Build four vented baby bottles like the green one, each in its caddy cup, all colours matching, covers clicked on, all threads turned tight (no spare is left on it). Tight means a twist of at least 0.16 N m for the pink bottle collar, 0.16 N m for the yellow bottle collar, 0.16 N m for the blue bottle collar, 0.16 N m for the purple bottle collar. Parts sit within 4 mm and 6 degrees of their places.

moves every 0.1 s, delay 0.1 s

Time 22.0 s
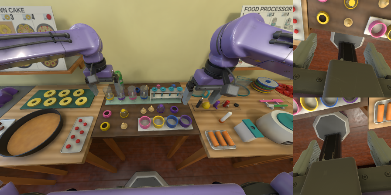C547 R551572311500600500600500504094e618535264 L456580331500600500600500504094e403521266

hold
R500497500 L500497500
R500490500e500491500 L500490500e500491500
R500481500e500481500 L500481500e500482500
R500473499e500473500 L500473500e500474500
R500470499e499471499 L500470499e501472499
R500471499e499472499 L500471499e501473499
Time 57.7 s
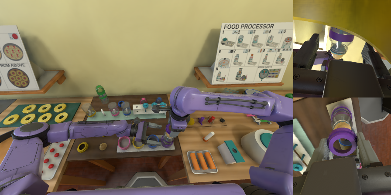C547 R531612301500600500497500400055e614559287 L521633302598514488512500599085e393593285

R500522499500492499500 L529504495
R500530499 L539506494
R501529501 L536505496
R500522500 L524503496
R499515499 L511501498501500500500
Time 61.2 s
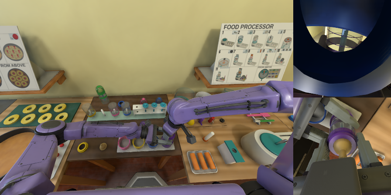C547 R531626301500600500582500557055e605536282 L534635300598514488512499599057e403599290

R500501500500568500500e482476492
R500501500500559500500
R500501500500545500500
R500501500500527500500
Re496497499
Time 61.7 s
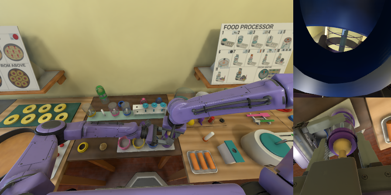C547 R531626301500600500596500473055e598526279 L535635300598514488512500599057e403599290

hold
hold
hold
R500501500500500500511
hold
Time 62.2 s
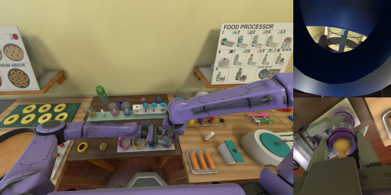C547 R531626301500600500594500466057e597525278 L534635300598514488512500599057e403599290

hold
hold
R499500500500491500500
R499500500500477500500
R500500500500459500500e513517507
R500499500500444500500e518523509
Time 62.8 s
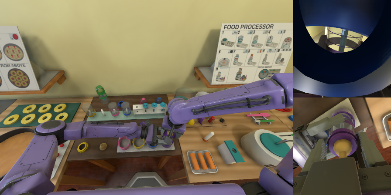C547 R531626301500600500597500475066e598526279 L534635300598514488512499599057e403599290

R500499499500434500500
R500499500500430500500e517527510
R500500500500428499500
R500500500500428499500e514527509
R500500500500428500500
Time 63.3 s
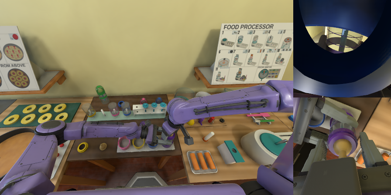C547 R531626301500600500577500564066e605536283 L534635300598514488512499599057e403599290

R500500499500428500500e512526506
R500500499500428500500
R500500499500428500500e508522505
R499500500500428500500
R499500500500428500500e505521505
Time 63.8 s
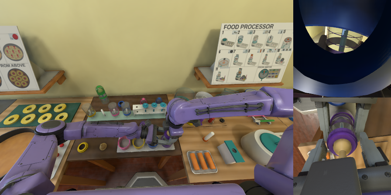C547 R531626301500600500480500598066e610546285 L534635300598514488512499599057e403599290

R500499500500428500500
R500499500500428500500e506521503
R500499500500428500500
R500500499500428500500
R500500499500428500500e502519503
